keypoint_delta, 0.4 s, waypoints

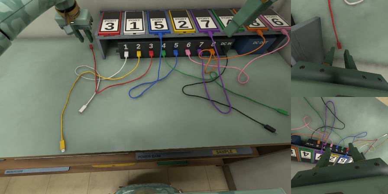R 194 151 275, -16 96 21, -80 0 -60, 55. L -251 350 517, 1 97 26, -100 0 3, 29. Base. Head -3 57. Camera 1223, 0 84 54, 100 0 0

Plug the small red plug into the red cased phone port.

R500500500 L502542511497499499498499501 B500500500 E500500
